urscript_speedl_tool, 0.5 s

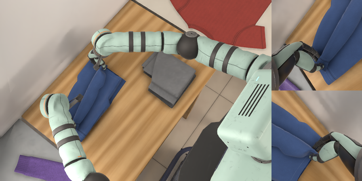R -130 1144 575, 28 94 -21, -75 35 56, 17, tips 12 24 105, 18 54 106, 4 54 105. L -230 1144 340, 42 85 -32, 68 -53 -51, 16, tips 12 -25 104, 18 -53 106, 4 -53 106. Base. Camera 1177, 1 92 38, 100 -1 0

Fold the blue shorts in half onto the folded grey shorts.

speedl(in_tool([-0.001, -0.001, -0.003, 0.00, 0.00, 0.00]), a=5) # right
rq_move(158) # right
set_thumb([0.000, -0.008, 0.000]) # right
set_index([0.000, 0.012, -0.001]) # right
set_middle([0.000, 0.009, 0.000]) # right
speedl(in_tool([-0.001, 0.003, -0.005, 0.00, 0.00, 0.00]), a=5) # left
rq_move(155) # left
set_thumb([0.001, 0.009, 0.000]) # left
set_index([0.000, -0.011, 0.000]) # left
set_middle([0.000, -0.012, 0.000]) # left
set_base([0.000, 0.000, 0.000])
